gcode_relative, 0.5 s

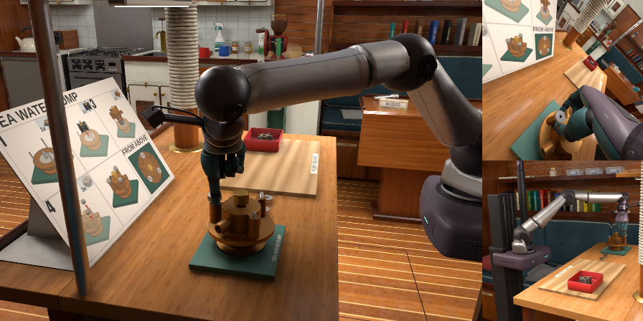R 567 337 113, 0 0 -100, 31 -95 0, 12, tips 13 28 124, 15 66 125, 6 45 62, -10 43 56, -22 42 50. Base. Camera 342 964 432, 25 -90 -36, -96 -27 1

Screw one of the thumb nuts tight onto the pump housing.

G91 G1 X0.3 Y-0.9 Z3.7 A0.0 B0.1 C56.0 S17.1
M100 (thumb) -0.3 -3.1 0.2
M100 (index) 0.0 2.7 0.2
M100 (middle) 0.0 -0.7 6.7
M100 (ring) 0.5 -0.5 3.3
M100 (little) 0.1 -2.1 3.7
